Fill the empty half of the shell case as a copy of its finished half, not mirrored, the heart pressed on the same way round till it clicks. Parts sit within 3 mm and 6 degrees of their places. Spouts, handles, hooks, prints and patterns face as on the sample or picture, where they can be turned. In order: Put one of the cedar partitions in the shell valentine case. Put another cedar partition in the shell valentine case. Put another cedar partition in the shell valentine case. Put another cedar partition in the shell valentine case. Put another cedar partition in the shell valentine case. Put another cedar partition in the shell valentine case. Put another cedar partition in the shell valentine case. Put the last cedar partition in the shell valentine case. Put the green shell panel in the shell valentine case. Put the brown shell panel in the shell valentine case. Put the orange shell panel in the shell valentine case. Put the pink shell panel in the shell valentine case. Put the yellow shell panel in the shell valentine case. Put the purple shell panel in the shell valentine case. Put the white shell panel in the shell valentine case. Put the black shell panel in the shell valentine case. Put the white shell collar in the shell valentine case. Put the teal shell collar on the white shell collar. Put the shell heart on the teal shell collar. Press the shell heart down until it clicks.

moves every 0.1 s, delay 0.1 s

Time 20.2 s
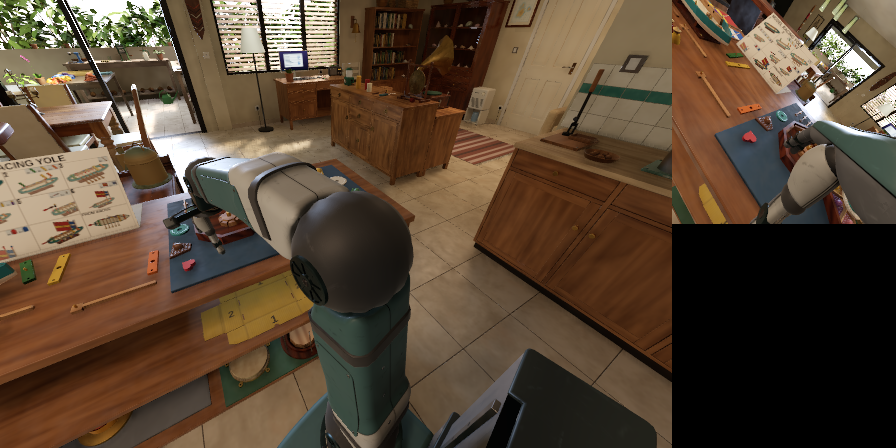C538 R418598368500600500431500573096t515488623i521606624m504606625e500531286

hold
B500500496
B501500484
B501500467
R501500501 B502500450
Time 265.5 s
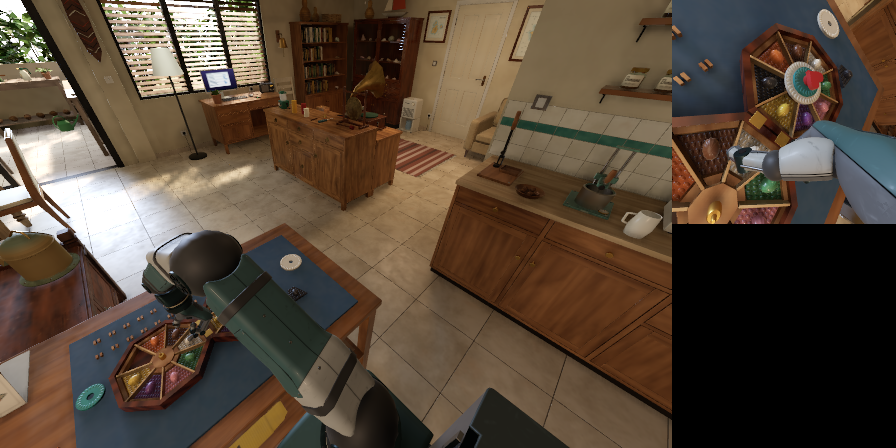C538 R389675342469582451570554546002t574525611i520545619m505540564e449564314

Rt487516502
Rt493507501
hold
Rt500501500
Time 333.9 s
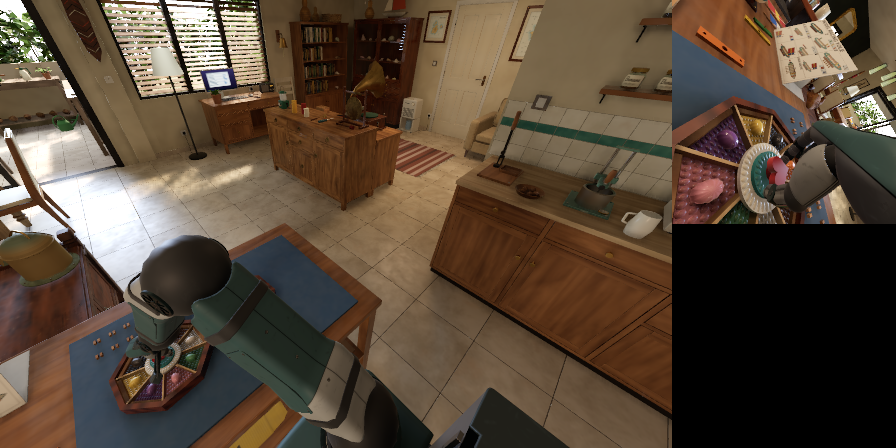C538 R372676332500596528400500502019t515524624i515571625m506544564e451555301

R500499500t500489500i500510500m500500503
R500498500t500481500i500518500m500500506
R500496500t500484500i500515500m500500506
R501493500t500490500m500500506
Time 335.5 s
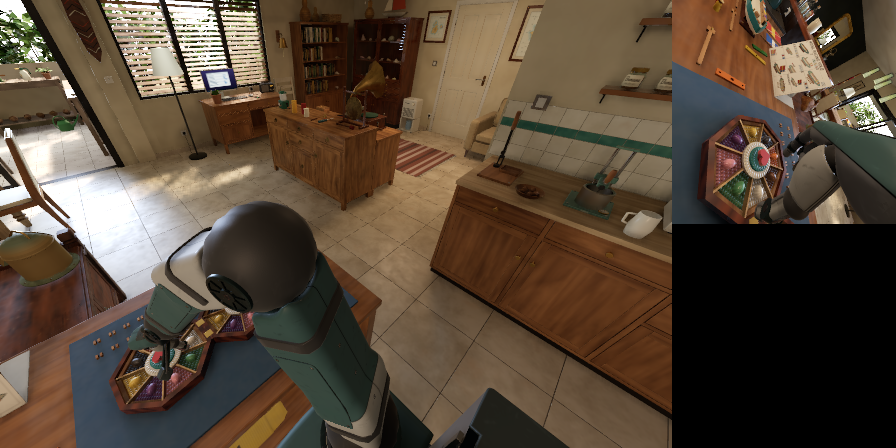C538 R393648324500596528400499502047t515504625i515589625m506544574e480535289

hold
hold
hold
hold
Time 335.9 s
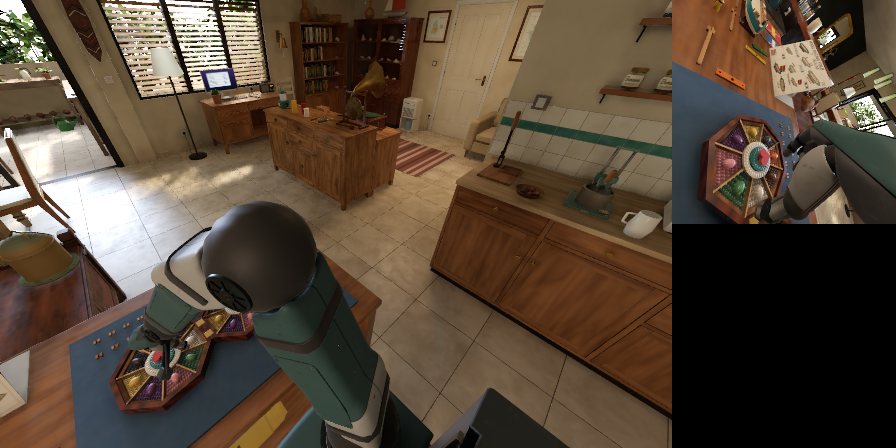C538 R393648324500596527400500502047t515504625i515589625m506544574e480535289

hold
hold
hold
hold
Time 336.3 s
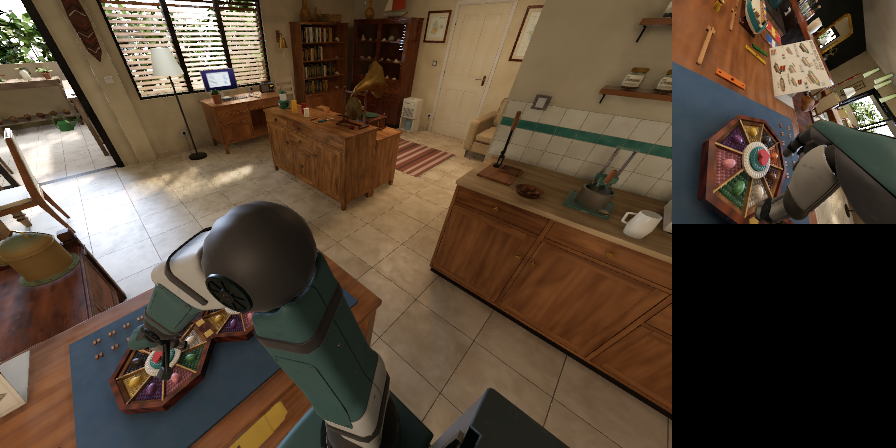C538 R393648324500596527400500502047t515504625i515589625m506544574e480535289

done
